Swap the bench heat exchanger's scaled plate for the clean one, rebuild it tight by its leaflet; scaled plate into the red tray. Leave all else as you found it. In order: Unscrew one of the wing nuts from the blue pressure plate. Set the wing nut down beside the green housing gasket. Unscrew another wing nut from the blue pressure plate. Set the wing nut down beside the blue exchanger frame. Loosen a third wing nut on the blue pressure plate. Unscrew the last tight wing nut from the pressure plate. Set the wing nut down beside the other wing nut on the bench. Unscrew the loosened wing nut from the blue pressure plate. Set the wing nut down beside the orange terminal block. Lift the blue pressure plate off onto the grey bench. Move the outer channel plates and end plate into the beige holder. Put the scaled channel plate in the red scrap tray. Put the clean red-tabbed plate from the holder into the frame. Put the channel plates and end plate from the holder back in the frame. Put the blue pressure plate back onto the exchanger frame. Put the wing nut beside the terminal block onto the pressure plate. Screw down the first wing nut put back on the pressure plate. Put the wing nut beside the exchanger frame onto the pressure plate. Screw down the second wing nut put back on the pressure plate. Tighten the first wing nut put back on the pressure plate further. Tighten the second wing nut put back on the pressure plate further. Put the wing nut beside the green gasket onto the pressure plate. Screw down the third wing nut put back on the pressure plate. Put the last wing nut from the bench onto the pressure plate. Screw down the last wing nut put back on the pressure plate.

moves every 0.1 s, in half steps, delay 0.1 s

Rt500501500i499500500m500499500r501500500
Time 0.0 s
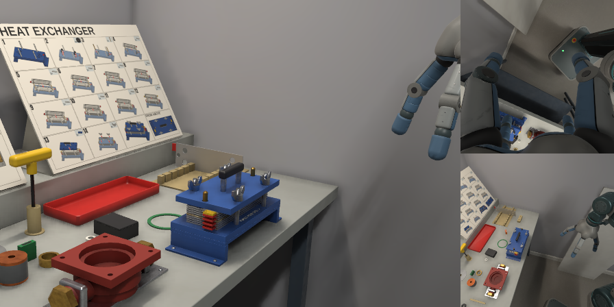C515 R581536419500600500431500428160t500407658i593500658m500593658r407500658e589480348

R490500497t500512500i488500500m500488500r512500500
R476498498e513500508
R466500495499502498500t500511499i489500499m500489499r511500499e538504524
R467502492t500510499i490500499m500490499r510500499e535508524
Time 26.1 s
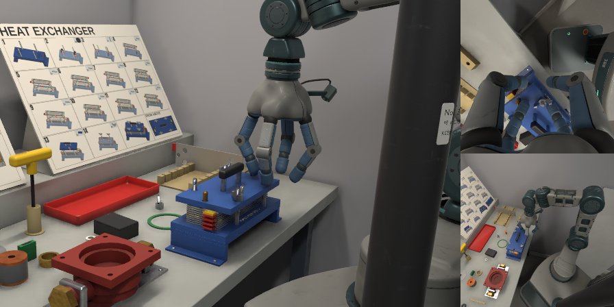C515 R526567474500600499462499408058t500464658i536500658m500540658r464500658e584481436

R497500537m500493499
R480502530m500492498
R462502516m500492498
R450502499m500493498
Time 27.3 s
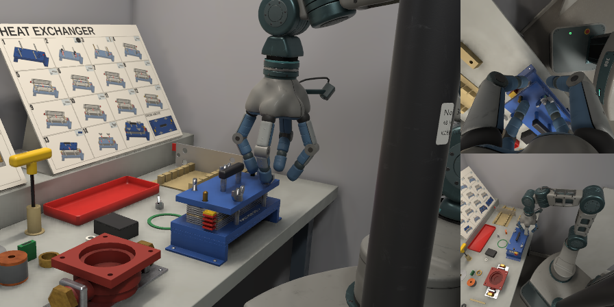C515 R526566474500600500462500408056t500464658i536500658m500539658r464500658e584481436

R500502537m500497500
R479502528m500494499
R459502512m500492498
R447504502m500492498
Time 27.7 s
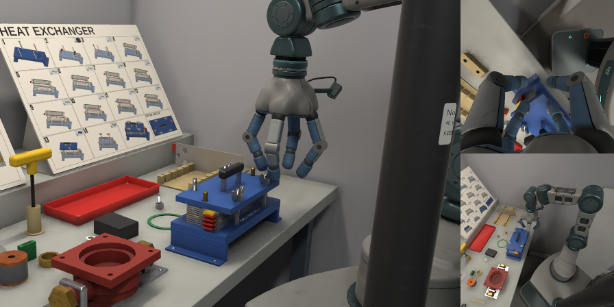C515 R528567481501600499462499407060t500464658i536500658m500543659r464500658e582481439

R459504495m500496499
hold
Rm500504501
hold
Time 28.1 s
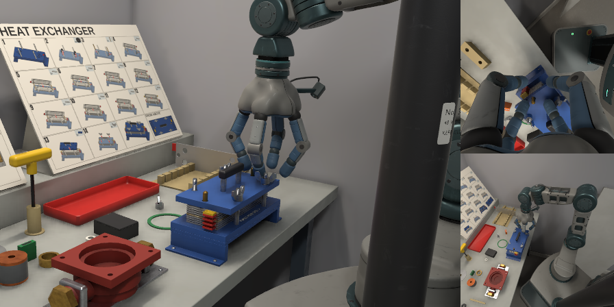C515 R521567481500600500462500407048t500464658i536500658m500531656r464500658e578482441

R498500494m500506502
R490500480m500508502
R484500465m500509503
R498498460m500510503
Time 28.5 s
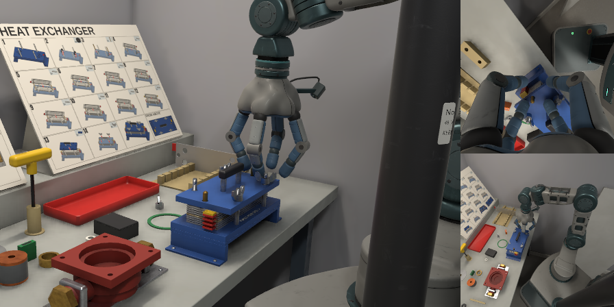C515 R520567480500600500462500408048t500464658i536500658m500531656r464500658e578482441

R521496465
R547496486m500507501
R554498510
R543500528
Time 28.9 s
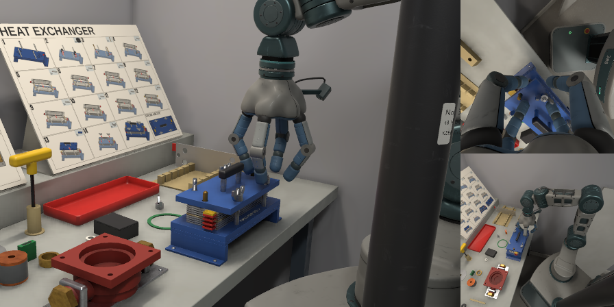C515 R523566473500600501462501408057t500464658i536500658m500540659r464500658e583481437

R523500538m500497499
R496500535m500494499
R476502528m500491498
R458502514m500489498
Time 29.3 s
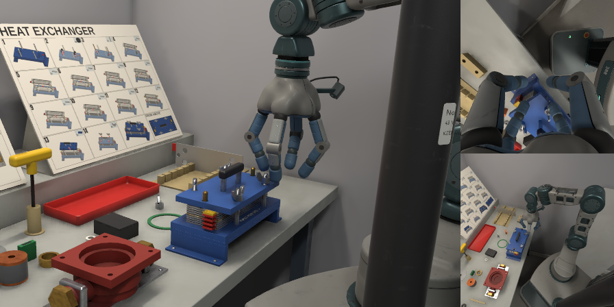C515 R529566480500600500462500408063t500464658i536500658m500545659r464500658e584481438

R441502501m500491498e466512515
R449502478m500495499
R470500460
R498500457m500505502
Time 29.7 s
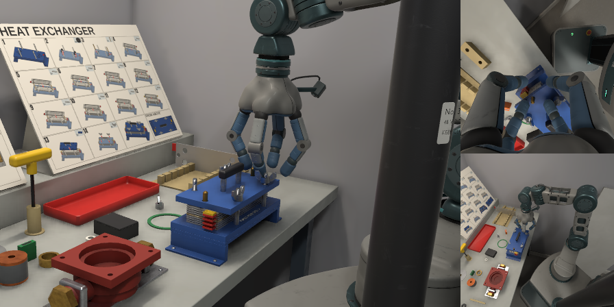C515 R521566480500600500462500407047t500464658i536500658m500529655r464500658e578483441

R522498466m500508503
R545496487m500509503
R556500509m500509503
R547502527
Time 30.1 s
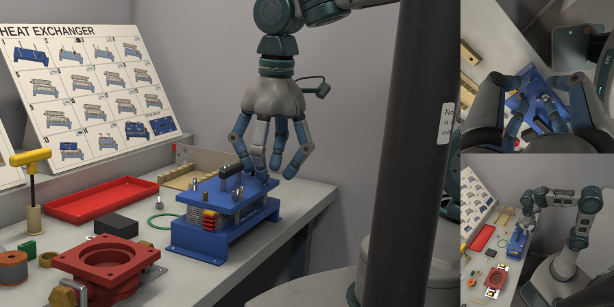C515 R523566474499600501462500408051t500464658i536500658m500534657r464500658e583482437

R523502538m500499500
R494500536m500495499
R475502526m500493498
R457502512m500492498
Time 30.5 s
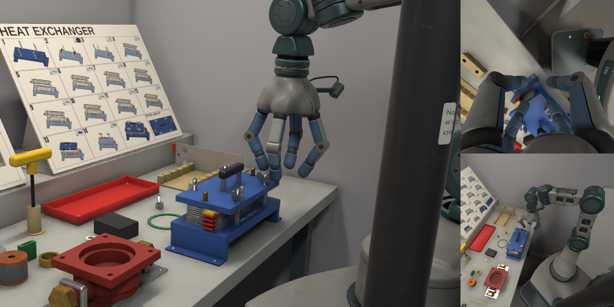C515 R529566480500600500462500408060t500464658i536500658m500543659r464500658e583482437

R443502497m500494498
R455500479
R473500463
R501498457m500505502
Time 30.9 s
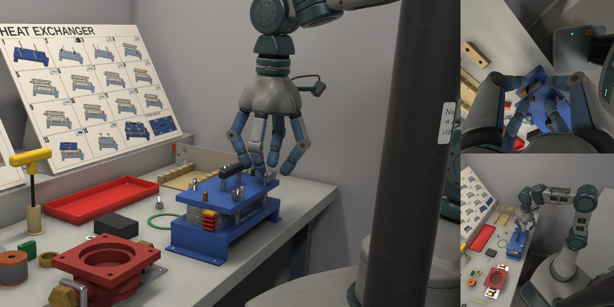C515 R520566480500600500462500408047t500464658i536500658m500530655r464500658e578482441

R520498460m500507503
R517498473m500508503
R503498483m500506502
Rm500502500
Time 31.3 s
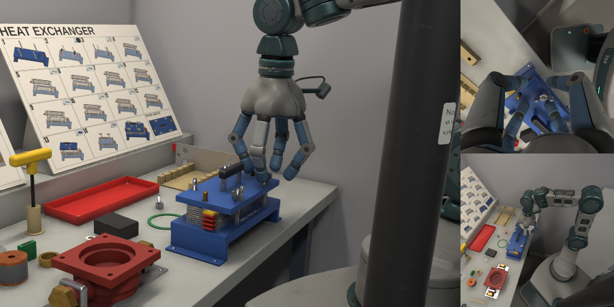C515 R522566472500600501462500408052t500464658i536500658m500535658r464500658e582481437

R498500497m500500499
Rm500499499
hold
Rt500505500i495500500m500495500r506500500
R498502494498498501500
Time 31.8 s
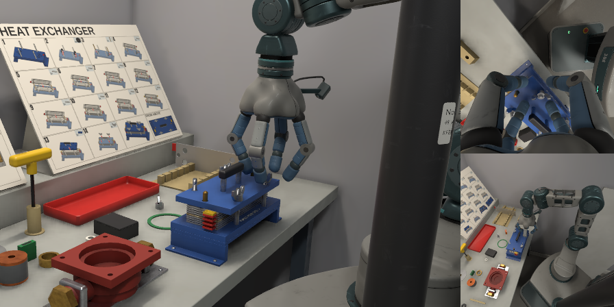C515 R521566471500600500462500408054t500464658i536500658m500537657r464500658e582481437

R496504488500496503500t500511500i489500500m500490500r511500500
R496506488500496503500t500503499i496500499m500497499r504500499
R496504491500496503500t500506498i491500497m500492497r509500497
R496504495t500505500i495500500m500495500r505500500
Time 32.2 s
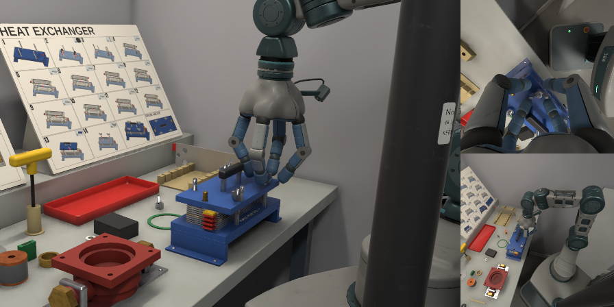C515 R521566470499600500464499407037t500473658i528500658m500529657r473500658e582481436

Rt500503501i497500501m500492501r503500501
Rt500503501i498500501m500499501r502500501
Rt500505500i496500500m500497500r504500500
Ri495500500m500496500r505500500
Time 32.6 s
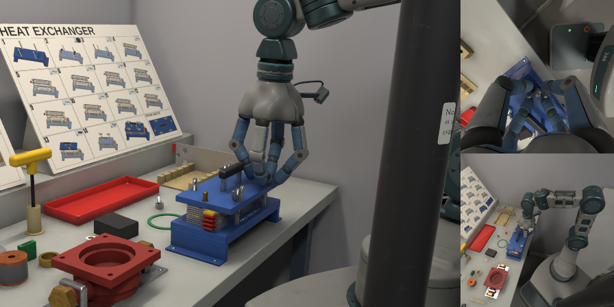C515 R520567469498600500465499406028t500476658i524500657m500523657r477500657e582481436

Rt500505500
Rt500505500i496500500m500496500r504500500
Rt500505500i495500500m500496500r505500500
Rt500505500m500496500r505500500
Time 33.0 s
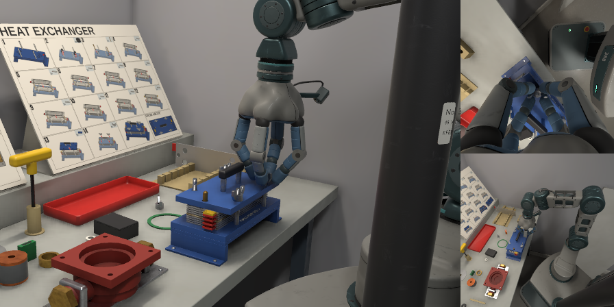C515 R520567469498600500465499406018t500482658i519500657m500519657r482500657e582481436

Rt500500499i495500500m500496500r505500500
Rt500501499i499500499m500499500r501500499
Rt500505498i494500497m500496498r506500497
Rt500508497i490500495m500492496r510500495
Rt500509496i487500493m500488494r513500493
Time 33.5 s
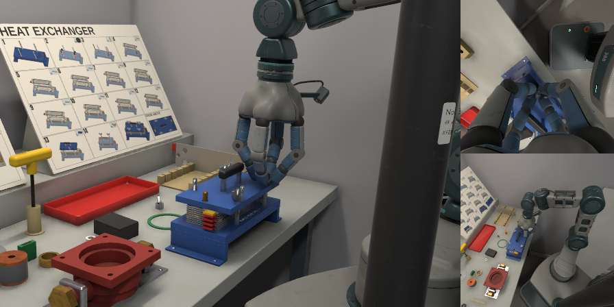C515 R520567469498600500465499406013t500484657i516500658m500517658r484500658e583481436

hold
Rm500489494
Ri488500494
hold
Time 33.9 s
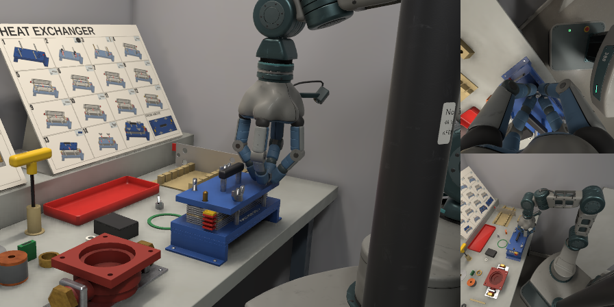C515 R520567469498600500465499406011t500486657i515500657m500516657r485500657e582481436

hold
R502490499
R502478499
R500464500
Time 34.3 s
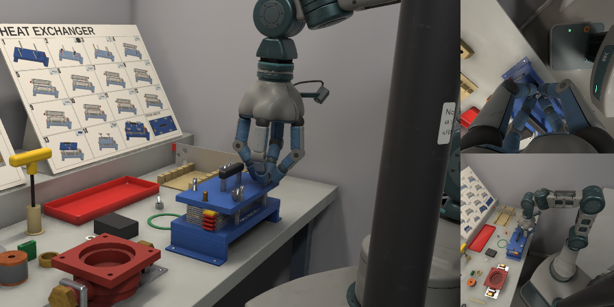C515 R520566469498600500465499406011t500486657i515500657m500516657r485500657e583481436

R500458500
R500470500
R500488500
hold
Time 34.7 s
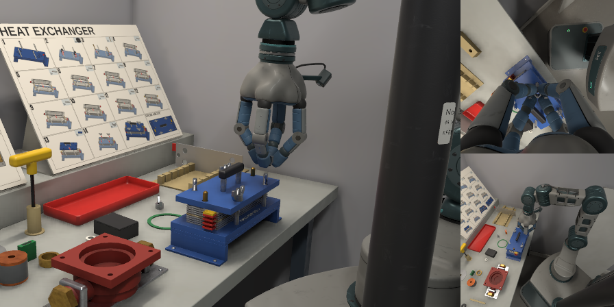C515 R521559469498600500465499406011t500486657i515500657m500516657r485500657e584481436

hold
R517492523500518500500
R536484548499538498500
R556492576499556498500
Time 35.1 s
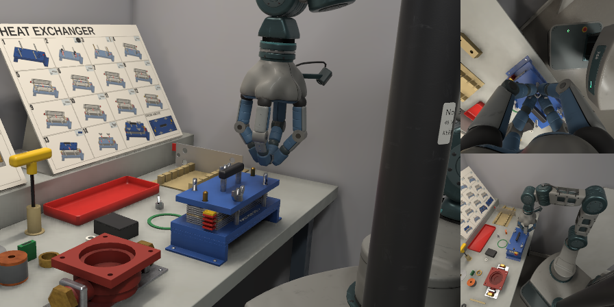C515 R521558471498600500460499408011t500486657i515500657m500516657r485500657e585481436

R562512588499566498500
R556554576500572497500
R540590555500572497500
R522608531502568499500
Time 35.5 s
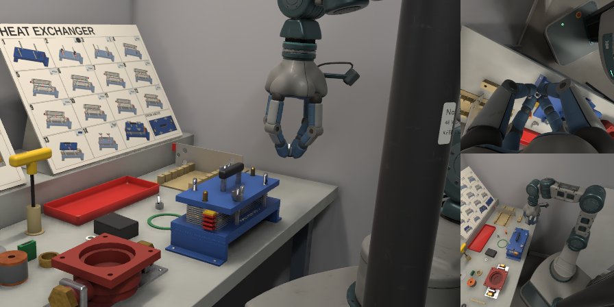C515 R533562487499600499424499435011t500486657i515500657m500516657r485500657e584482438

R511608515502562499500e478520524
R502586503502540499500
R499560498
R497540500
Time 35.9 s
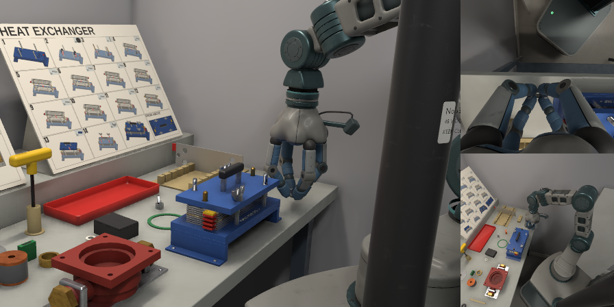C515 R536583491500600499404500472011t500486657i515500657m500516657r485500657e580485444

R499528498t500506498i491500496m500492496r509500496
Rt500502499i497500499m500497499r503500499
R500500500t500499500i501500500m500501500r499500500
Rt500497500i503500500m500503500r497500500
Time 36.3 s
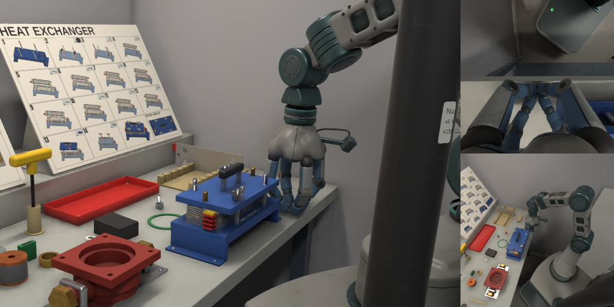C515 R536589491500600500404500472012t500485658i516500658m500516657r485500657e578486446

Rt500495500i505500500m500505500r495500500
R500498500t500489499i510500499m500511499r489500499
Rt500491500i508500500m500507500r491500500
Ri505500500r494500500
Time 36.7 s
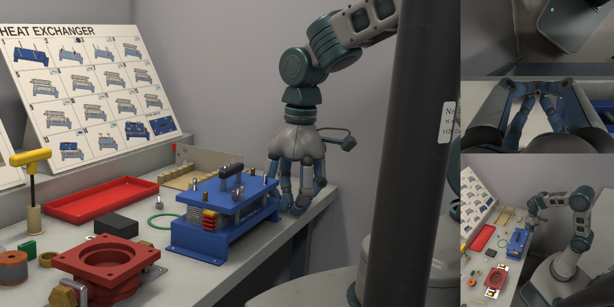C515 R536588491500600500404500472023t500480657i521500658m500522657r480500658e578486446

hold
R500496500
R500474500
R500450500500508500500t500505500i495500500m500496500r505500500
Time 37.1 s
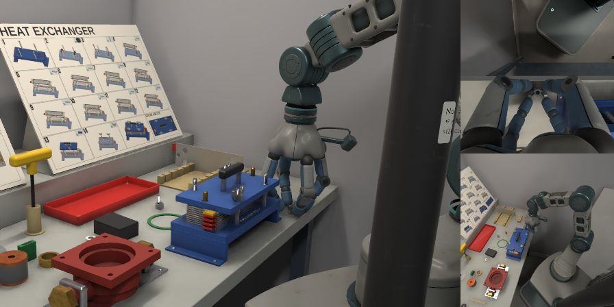C515 R536588491500600500404500472033t500474658i526500657m500526657r474500657e578486446

R497432500499548498500
R496426498496590495500t500505500i495500500m500496500r505500500
R492424499495614494500t500505500i495500500m500496500r505500500
R486426495495618494500m500496500
